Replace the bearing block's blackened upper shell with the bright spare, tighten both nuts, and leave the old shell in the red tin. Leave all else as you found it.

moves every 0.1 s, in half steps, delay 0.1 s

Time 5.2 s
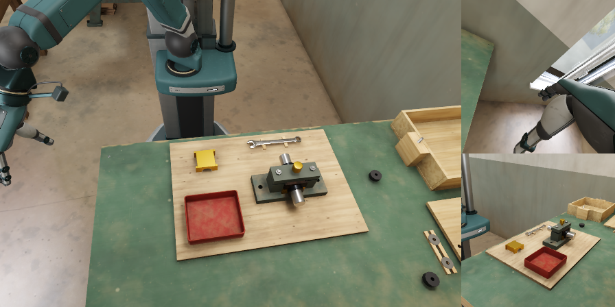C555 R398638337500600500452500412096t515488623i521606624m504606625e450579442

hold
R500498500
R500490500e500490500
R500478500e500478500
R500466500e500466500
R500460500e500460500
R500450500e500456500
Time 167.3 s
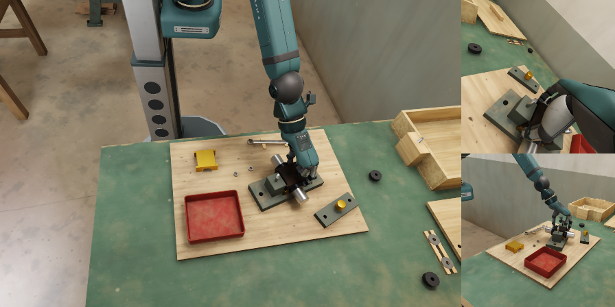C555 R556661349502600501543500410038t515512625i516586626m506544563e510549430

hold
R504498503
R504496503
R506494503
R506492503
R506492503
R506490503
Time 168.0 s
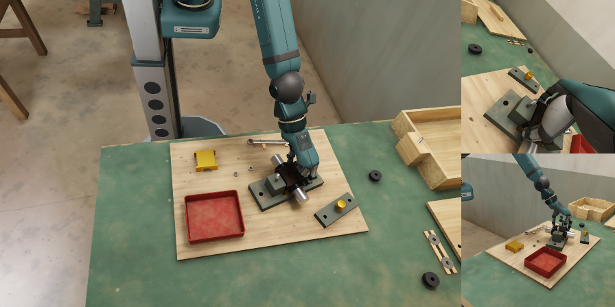C555 R557661349502600501543500410039t514512625i515586626m506545562e510549431

R506488503
R504486503
R504488503t503529493
R504488503
R504488503
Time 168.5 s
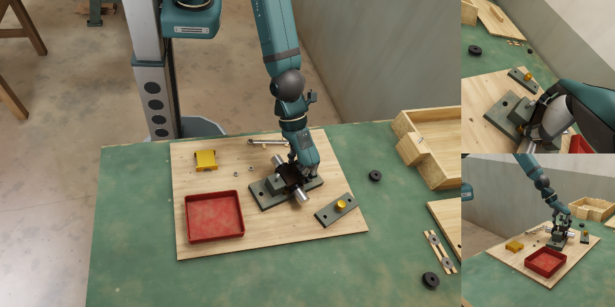C555 R557660349502600501543500410033t514515624i515582626m506545562e510548431

R504486501
R504486503
R506486503
R504484503
R504482501
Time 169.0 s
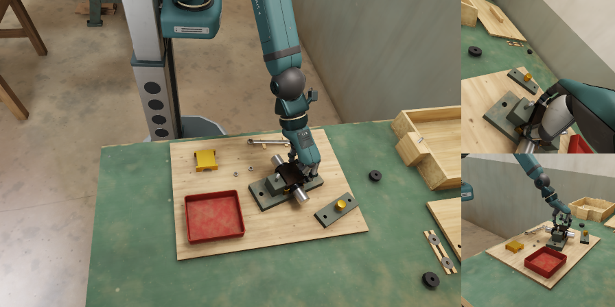C555 R557659349502600501543501410033t514515624i515582626m506545562e510547432

R504486501
R506488503
R504486503
R504484503
R502484500
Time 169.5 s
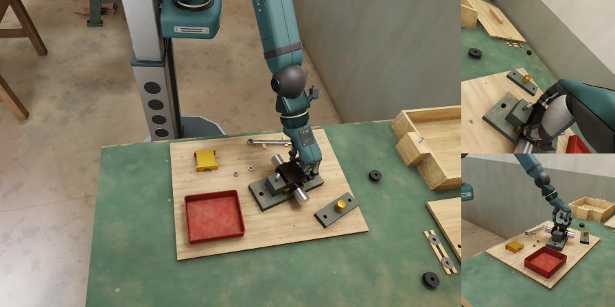C555 R557657349502600501543501410033t514515624i515582626m506545562e509546432

R502482500
R502482500
R500482500
R496482499
R492480497
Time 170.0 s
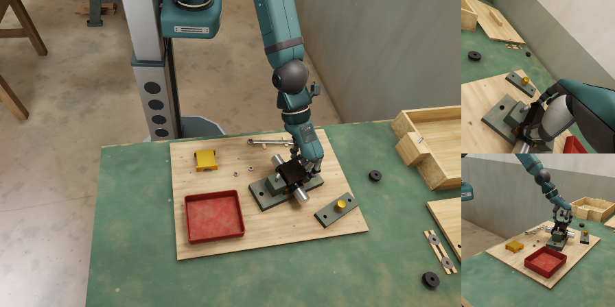C555 R557654349502600501543500410033t514515624i516582626m506545562e509545433

R492476497500502500500
R490470497
R491464495500502500500
R488460496
R490454497500502500500
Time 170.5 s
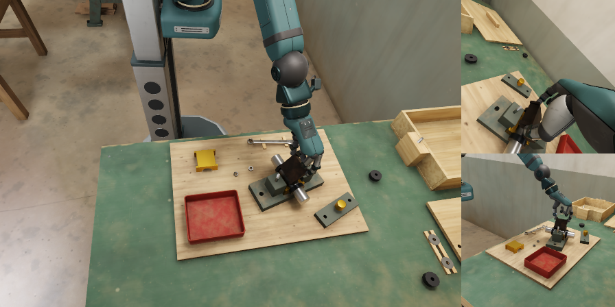C555 R555648348502600501542500409033t514515624i516582626m506545562e507542435

R490450497
R492446497
R494452499
R498468500
hold
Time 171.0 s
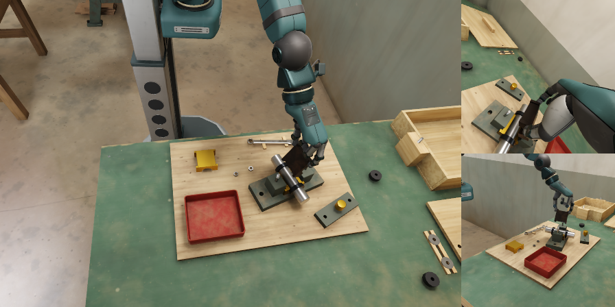C555 R553636347502600501541500409033t514515624i516582626m506545562e504537439

hold
hold
R498496500
hold
R496496499
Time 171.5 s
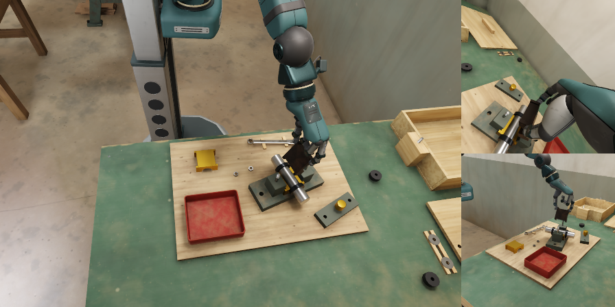C555 R553635347502600501541500409033t514515624i516582626m506545562e504537440

R496496499
hold
hold
R498496500500500500500
hold
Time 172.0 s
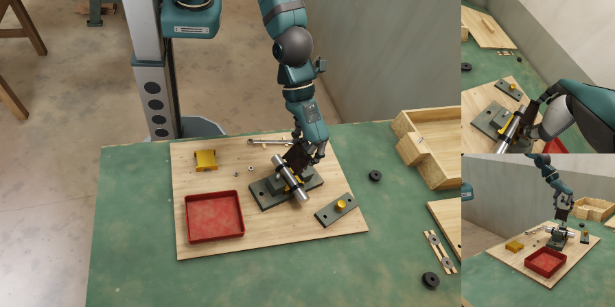C555 R553635347502600501541500409033t514515624i516582626m506545562e504537440

B496500500
Rt504529493 B486500500
B476500500
B475500500
B485500500
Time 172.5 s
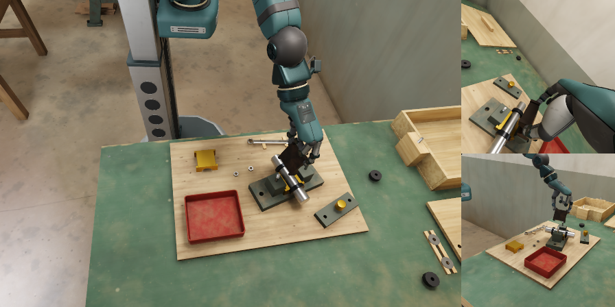C555 R548635347501600501541500409033t515515624i516582626m506545562e499537439

hold
hold
hold
hold
R498496500
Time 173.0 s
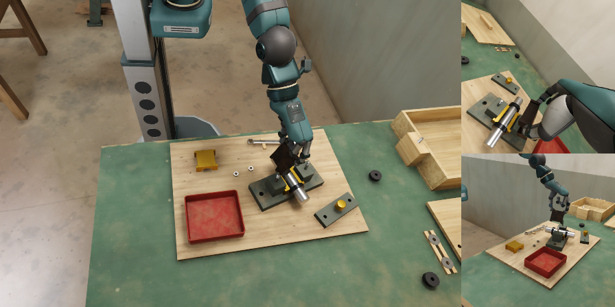C555 R544635347501600501541500409033t516515624i516582626m506545562e495537439

hold
hold
hold
hold
hold
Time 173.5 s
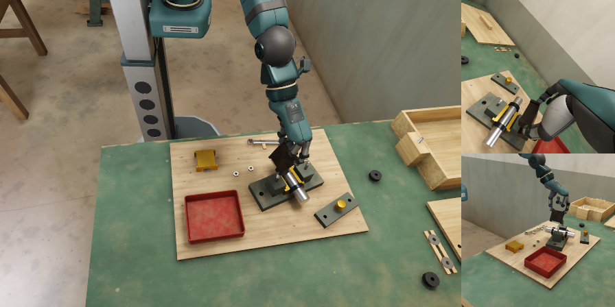C555 R544635347502600501541500409033t516515624i516582626m506545562e495537439

R479502489500504500500
R457506477500508500500
R436510466500512500500t501529493
R425514458500512502500
R416516455498514502500
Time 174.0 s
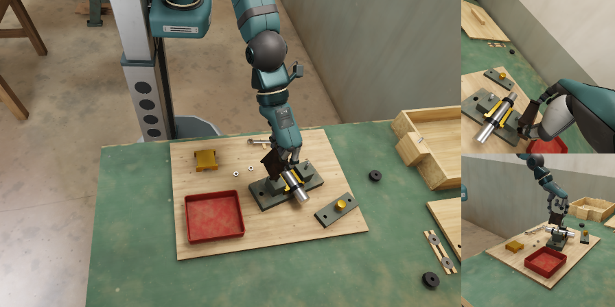C555 R537636343502600501536500407033t516515624i516582626m506545562e493538437

R410516452498516502500
R409516450500516502500
R409516450500516502500
R409518450498516502500
R410520452498514502500
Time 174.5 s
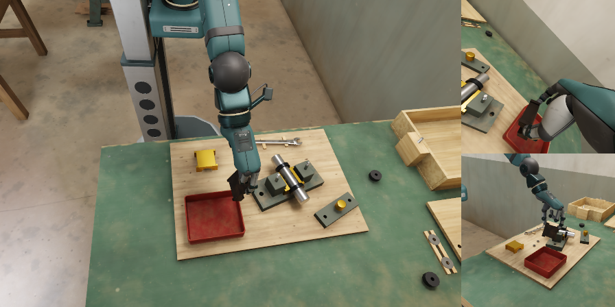C555 R515642330501600501524501403033t515515624i516582626m506545562e486543430

R418532457500512502500
R432548465500510502500
R457562479
R481564491498504500500
R494554499498502500500
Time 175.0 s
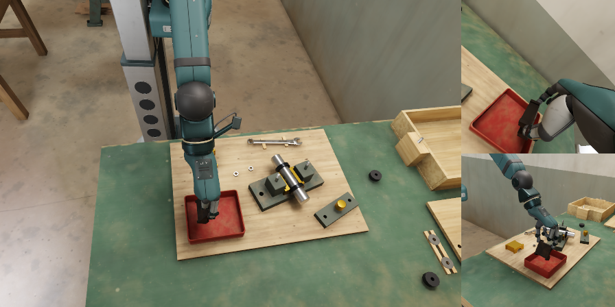C555 R498653320500600501514501401033t515515624i516582626m506545562e480552421

R498540502
R506522503
R514512504500496500500
R519514505
R521516505500496500500
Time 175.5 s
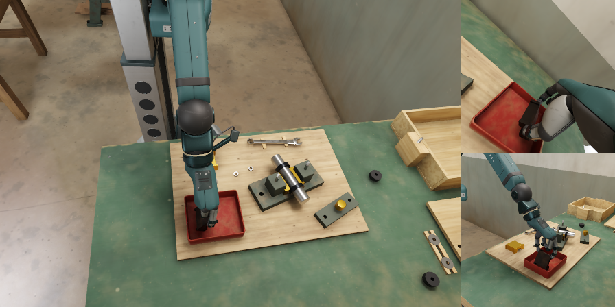C555 R499662320500600500514500401033t515515624i516582626m506545562e481557418

R521520505500496500500
R521524505502496500500
R519526505502496500500
R517524505
R516522504500498500500
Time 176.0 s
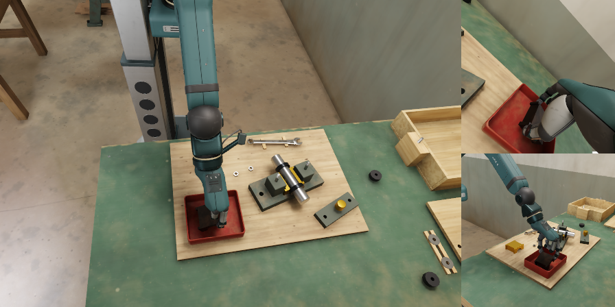C555 R504666321500600500518500402033t515515624i516582626m506545562e483559417

R514520502500498500500
R510516502
hold
R502500500
hold
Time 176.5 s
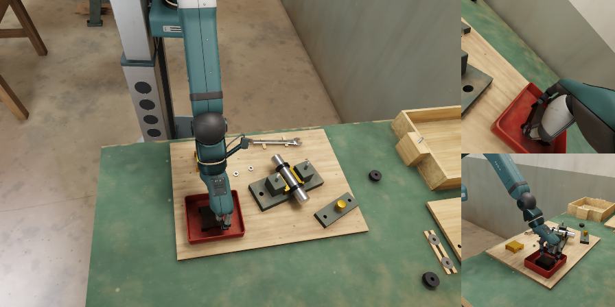C555 R506671322500600500519500402033t515515624i516582626m506545562e484562416

Rt501522496i502477496
Rt500508499i500492499
Rt500499500i500501500
Rt500497500i500503500
Rt500495500i500505500
Rt500489500i500509500m500499505
Rt501491500i500507500m500499506
Rt501495500i500501500m500501507
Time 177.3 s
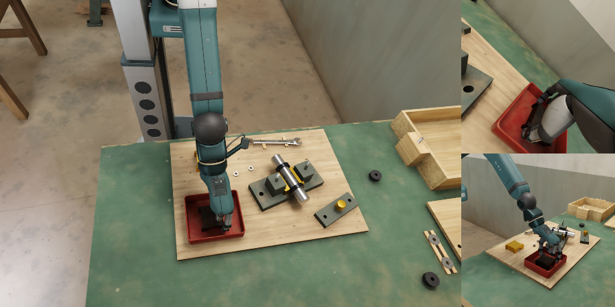C555 R506671322500600500519500402042t515509624i515588626m506545563e485562416

Rm500500506
Rt500501500m500500505
Rm500499504
hold
hold
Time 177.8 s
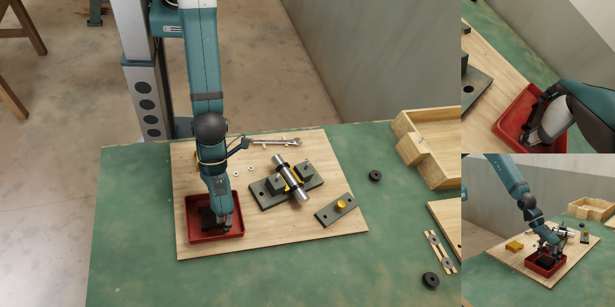C555 R506671322500600500519500402047t515504624i515589626m506544573e485562416

R500478500m500500501
R500456502
R497440510496500499500
R495440521490500498500
R491452533484500498500
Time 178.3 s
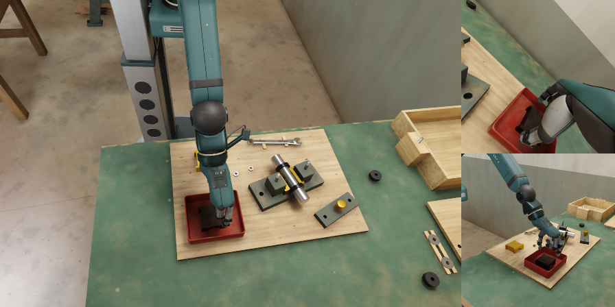C555 R506662323500600498519498402047t515505624i515589626m506544574e484557419

R490468541482502497500
R490482539483502495500
R491488531486500498500
R495494519492500499500
hold
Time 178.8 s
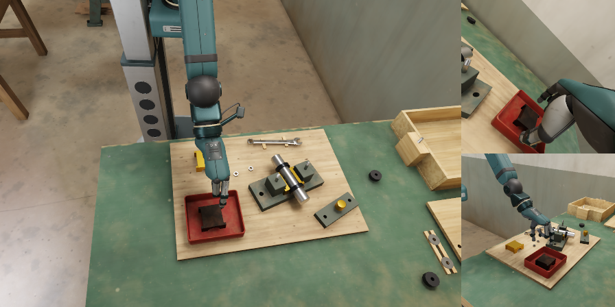C555 R504655331503599483518483403047t515505624i515589626m506544574e482545427

hold
hold
hold
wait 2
R502502500
hold
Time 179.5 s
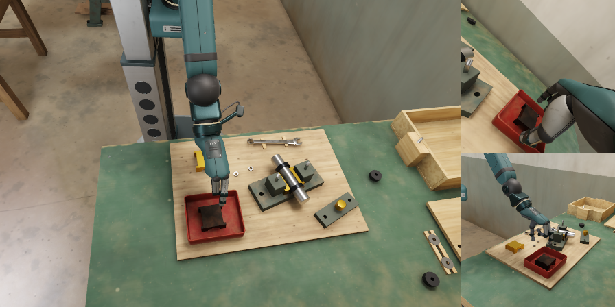C555 R504655331503599483518483403047t515505624i515589626m506544574e482544427

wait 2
Ri500501500
Rt500496500i501505500m500501511
Rt500490500i503511500m499509531
Rt500486499i505514499m498537547
Rt500487498i505509499m498559539
Ri503506498m499554520
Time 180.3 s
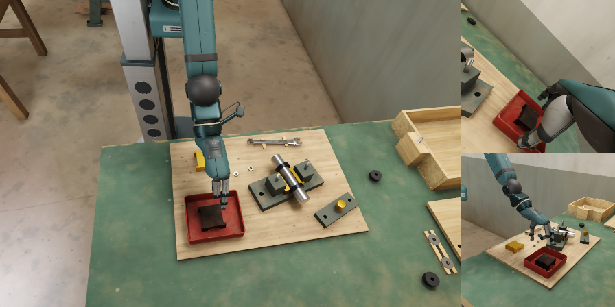C555 R504655331503599483518483403065t515496624i518599625m505552605e482545427

Rt500496499i501503499m500527503
Rm500512499
hold
R496500512498500500500t500511501i500490501m500488500
R491500533494500499500i500485501m500488500
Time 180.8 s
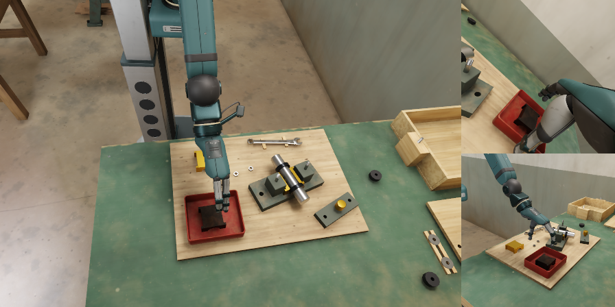C555 R504655331503599483518483403096t515488623i521606624m504605625e482545427

R486498554490500498500t500509501i500492501m500488500
R481498572486502498500t500507500i500494500m500495500
R477500582484502498500t500508501i500496501m500498500
R476502589484502498500t500504500i500497500m500499500
R476500589486502498500
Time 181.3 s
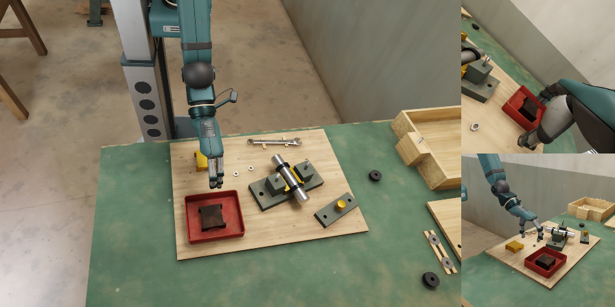C555 R500655345505596474517473405075t515502624i521592625m504591625e481538433

R477500585486502498500t500499500
R478502576486502498500
R482502564488502498500
R489502545
R495502521498500500500
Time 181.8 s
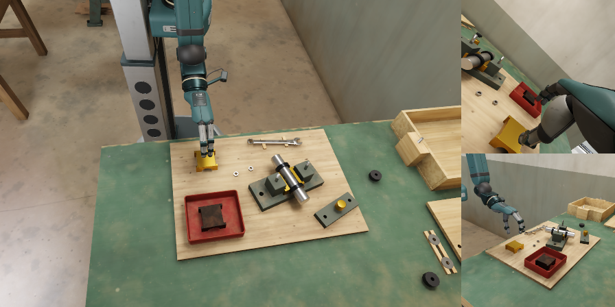C555 R494655365506592461515461409073t515503624i521591625m504591625e479534438

hold
hold
hold
R501504496506500501500
R501510492514500502500
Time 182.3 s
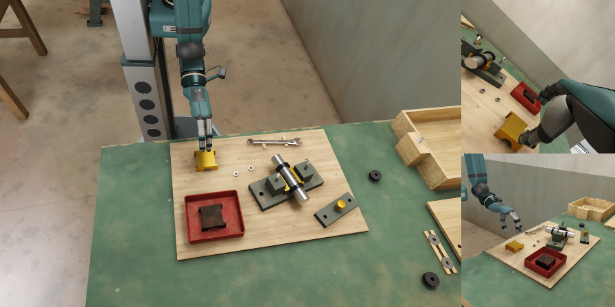C555 R494655368506592460515460410073t515503624i521591625m504591625e479533438

R502514490522500503500
R502516488526500504500
R502518488528500504500
R502520486528500504500
R502522486528500504500
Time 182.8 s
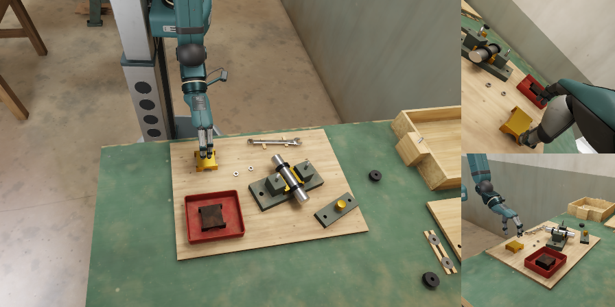C555 R494659366504597478515477404073t515503624i521591625m504591625e479533439

R504524488528500504500
R503532490522500503500
R501538492516500502500
R499540496
R500534498
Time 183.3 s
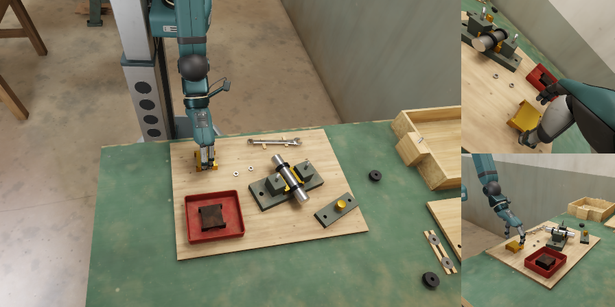C555 R495667364500600499516499401073t515503624i521591625m504591625e480537434

R500522500500500500500
hold
hold
hold
Rt500505500i500495500m500495500
hold
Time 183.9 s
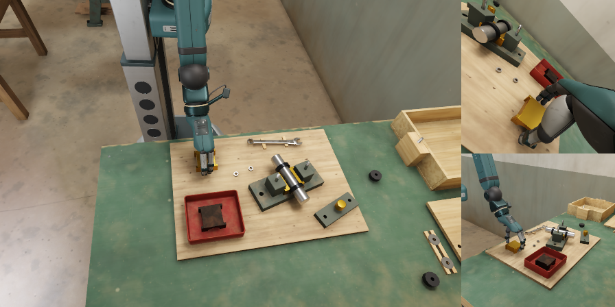C555 R494672364500600500516500401073t515503624i521591625m504591625e480540431

Rt500505500i500495500m500495500
Rt500505500i500495500m500495500
Rt500504500i500495500m500495500
Rt500504500i500495500m500495500
Rt500504500i500495500m500495500
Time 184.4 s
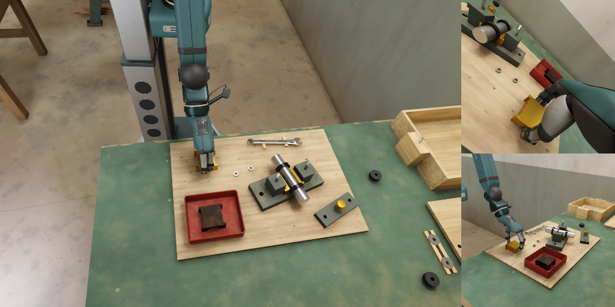C555 R495672364500600500516500401058t515510624i521583625m504583625e480540431

Rt500504500i501500500m499500500
Ri500497500m500499500
Rt501515498i500491499m500495499
Rt501525496i499483498m500490498
Rt502529495i499481497m500489498
Rt502529494i500479497m500488498
Rt502529494
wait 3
R500494500
R500488500
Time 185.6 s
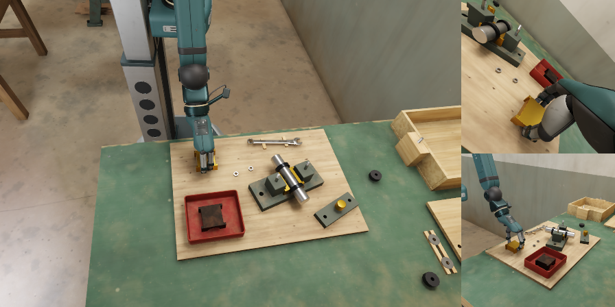C555 R494671364500600500516500401052t515513625i521580626m504581625e480540431

R500480500
R500472502
R500460500
R500444498
R503430496
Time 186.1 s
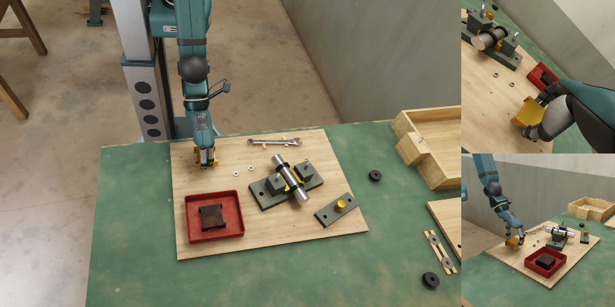C555 R494665364500600500516500401052t515513625i522580626m504580625e479537434

R505422491
R509420481500498500500
R512424474
R514434472500498500500
R512448477
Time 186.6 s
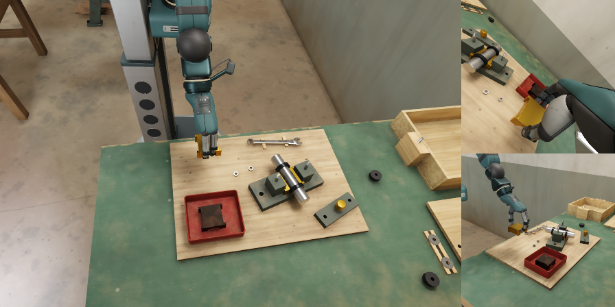C555 R496646360500600500517500401052t515513625i522580626m504580625e478528445

R506468487
R503486494
hold
hold
B501500500
B509500500
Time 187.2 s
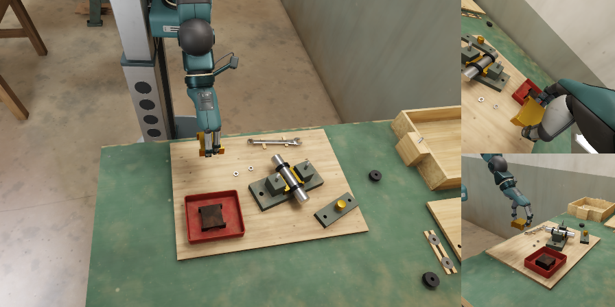C555 R498641357500600500517500401052t515513625i522580626m504580625e478527447

B521500500
B529500500
B526500500
hold
hold
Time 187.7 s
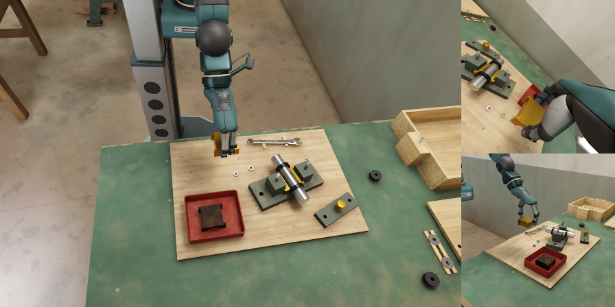C555 R508642357500600500517500401052t515513625i522580626m504580625e488527447

hold
hold
hold
hold
hold
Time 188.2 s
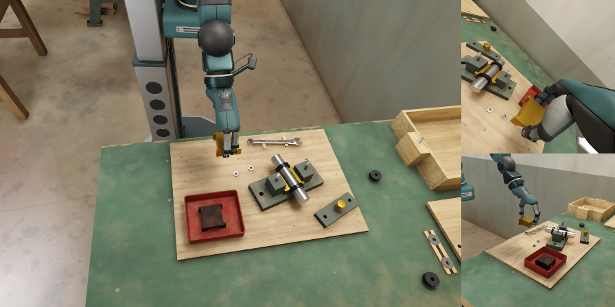C555 R508641357500600500517500401052t515513625i522580626m504580625e488527447

hold
hold
hold
R504496501
R525498494500496500500
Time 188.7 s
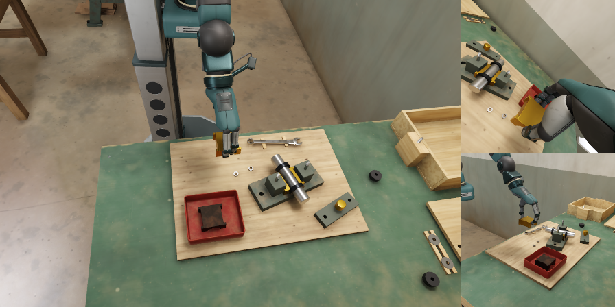C555 R508641357500600500517500401052t515513625i522580626m504580625e488527447

R551500485500490500500
R576500479500486500500
R591500475502484500500t503530493i498480496m501489497
R601500475502482500500
R607502474500482500500
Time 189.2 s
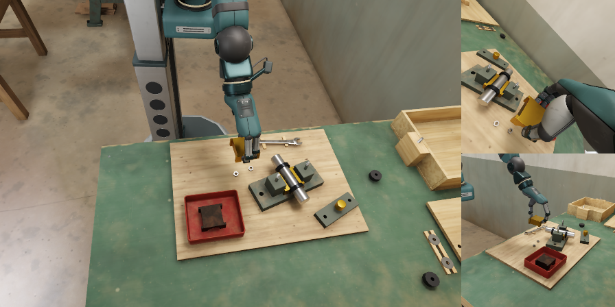C555 R522642354500600501526501403052t515513625i521580626m504580625e493530444

R609502472500482500500
R605504473500484500500
R586518479500488500500
R563532485498492498500
R535540493498496498500
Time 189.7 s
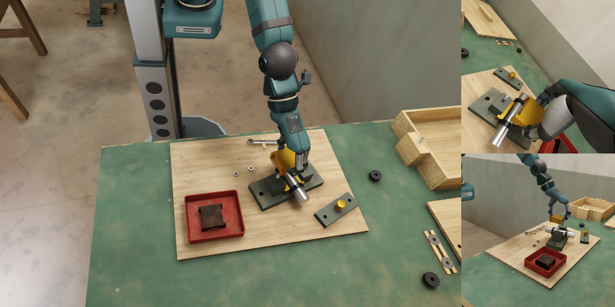C555 R547645347499600502540502408052t517513624i520580625m504580625e504539436

R514536498t500530493
R502522502
R500506502
hold
hold
